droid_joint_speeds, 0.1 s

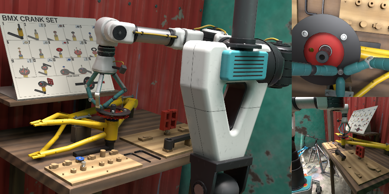R joints 95 24 -88 103 92 -92 4, 573 -4 127, 0 0 -100, 26 97 0, 12, tips 0 -12 167, 11 6 167, -11 6 168. Torso joints 307. Base. Camera -675 800 531, 76 -61 -22, -60 -79 11

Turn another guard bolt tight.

[-0.04, 0.00, 0.04, 0.02, -0.02, -0.03, -2.02, 0.93, 0.000, 0.000, 0.000, 0.000, 0.000, 0.000, 0.000, 0.000, 0.000, 0.001, 0.000, 0.000, 0.00]
